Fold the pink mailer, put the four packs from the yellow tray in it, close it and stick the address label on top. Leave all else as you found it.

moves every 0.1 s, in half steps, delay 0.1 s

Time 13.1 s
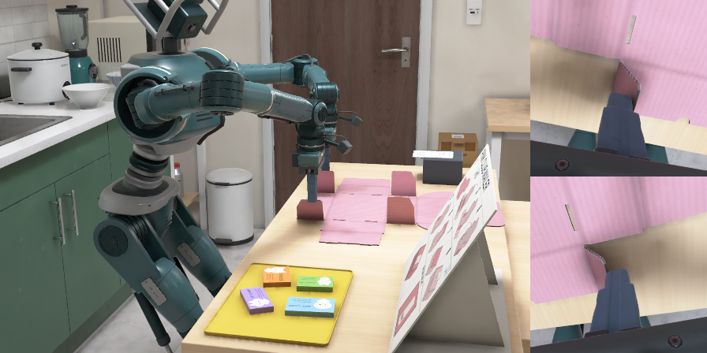C516 R530637686501600507480507402000e482561626 L541637744498600493481493402000e531577822

R509526551533500493500 L491522449466500504500
R509532544533500493500e497534491 L492532454468500505500
R507538533528500494500 L493540467472500506500
R505540525522500495500 L496542476478500505500
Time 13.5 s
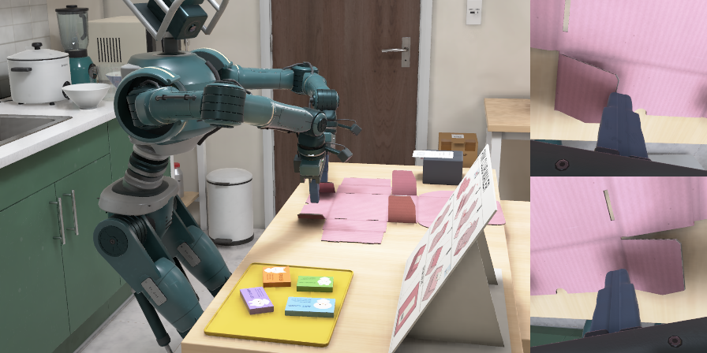C516 R532643696506595530482531407000e481568624 L539642734494595470482470406000e530585824

R503542517518500498500 L498542484482500502500
R502538508514500497500 L499538490487500501500
R501524503 L499524497492500502500
R501504498 L500514500500500500500
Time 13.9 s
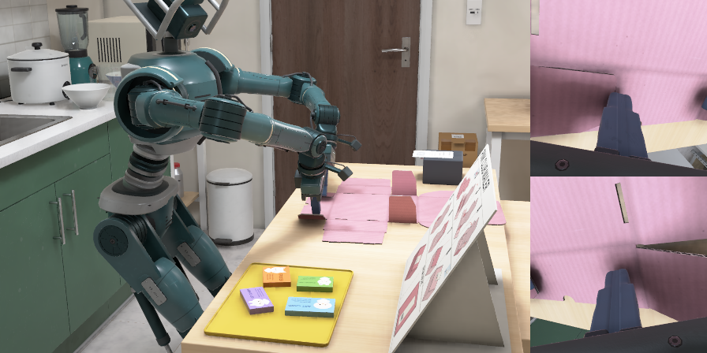C516 R532651699508591541482542411000e481574623 L539649731493591459482458411000e528591827

R501482491489500502500 L502498508513500499500
R499462483478500505500 L502476518525500498500
R494446472471500505500 L504454531529500495500
R490440460468500505500 L506440542532500495500
